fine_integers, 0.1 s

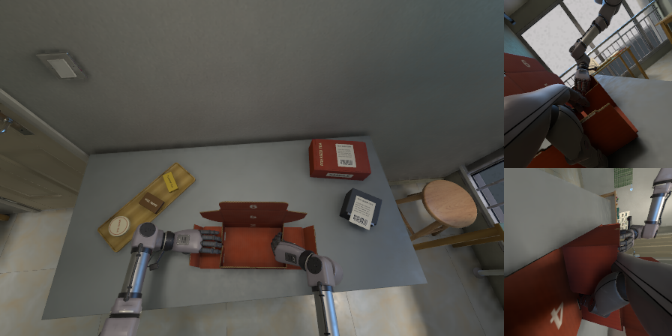R 354 -111 21, 68 8 -73, -13 99 -1, 0, tips 15 40 123, 21 53 126, 5 51 125, -11 49 121, -28 47 109. L 325 168 37, 0 -44 -90, 1 90 -44, 88, tips 15 2 125, 25 -101 125, 5 -101 125, -16 -101 122, -39 -99 105. Base. Head 0 63. Camera 224 0 905, 45 0 -89, 0 -100 0
35422,-11086,2107,-1603,23877,446,0,1517,4049,12317,2093,5326,12625,500,5068,12466,-1092,4876,12090,-2811,4725,10889,32539,16794,3704,125,30564,-7170,8769,1498,183,12474,2544,-10064,12546,500,-10108,12517,-1559,-10065,12207,-3901,-9880,10490,0,0,0,-13,11011

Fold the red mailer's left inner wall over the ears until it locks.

34872,-11132,1122,-1688,23668,540,0,1933,6789,10969,1882,3295,11685,500,4291,12108,-1091,4658,11985,-2841,4677,10875,32232,16002,4700,124,30398,-7872,7760,1593,302,12516,2555,-10081,12541,500,-10114,12517,-1590,-10104,12207,-3885,-9907,10525,6,-1,3,-5,11010
